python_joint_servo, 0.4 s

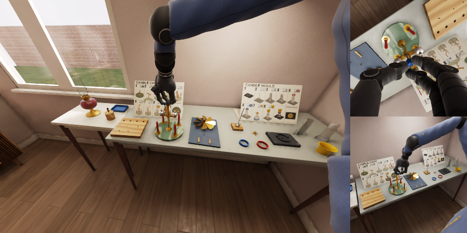R joints 136 24 -114 118 -67 12 140, 721 -35 1076, 38 1 -92, 69 66 29, 0, tips 0 -11 176, 15 15 179, -15 4 175. Torso joints 541. Base. Head -7 34. Camera 143 -15 1375, 82 -10 -57, -12 -99 0
arm.servo_j([2.371, 0.416, -1.992, 2.051, -1.177, 0.214, 2.442])
arm.gripper.move(0.000)
arm.move_thumb(0.000, -0.011, 0.176)
arm.move_index(0.015, 0.015, 0.179)
arm.move_middle(-0.015, 0.004, 0.175)
torso.move(0.541)
base.move(0.000, 0.000, 0.000)
head.move(-0.125, 0.600)

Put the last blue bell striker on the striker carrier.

arm.servo_j([2.357, 0.416, -1.995, 2.059, -1.173, 0.196, 2.449])
arm.move_thumb(0.000, -0.003, 0.173)
arm.move_index(0.015, 0.001, 0.174)
arm.move_middle(-0.015, 0.003, 0.175)
